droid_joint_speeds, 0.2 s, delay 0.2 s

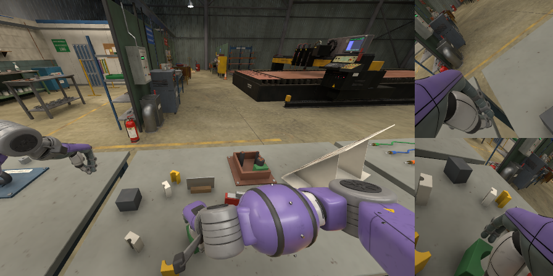R joints 87 32 -91 131 28 -84 76, 378 13 62, 0 0 -100, 91 40 0, 76, tips 15 1 124, 24 92 126, 7 92 125, -10 40 66. L joints 78 67 -46 94 66 -67 20, 560 380 169, 0 0 -100, -100 4 0, 0, tips 15 -44 124, 24 -53 126, 6 -51 125, -10 -41 60. Torso joints 460. Base. Head -5 31. Camera 163 -7 520, 86 -7 -51, -8 -100 0

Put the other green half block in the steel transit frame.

[0.00, 0.00, 0.00, 0.00, 0.00, 0.00, 0.00, 0.38, 0.001, 0.020, 0.000, 0.000, -0.017, 0.000, 0.000, -0.021, 0.000, 0.000, 0.000, 0.000, 0.00, 0.00, 0.00, 0.00, 0.00, 0.00, 0.00, 1.00, 0.000, 0.000, 0.000, 0.000, 0.000, 0.000, 0.000, 0.000, 0.000, 0.000, 0.000, 0.000, 0.000, 0.000, 0.000, 0.00, 0.00, 0.00]
